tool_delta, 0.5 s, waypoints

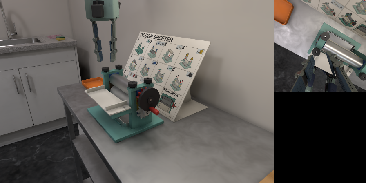R -113 151 672, 0 100 0, 98 0 -21, 36. Base. Camera 1171, -1 40 92, 100 2 0

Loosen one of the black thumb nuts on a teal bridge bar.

R507490524500501502500 B500500500
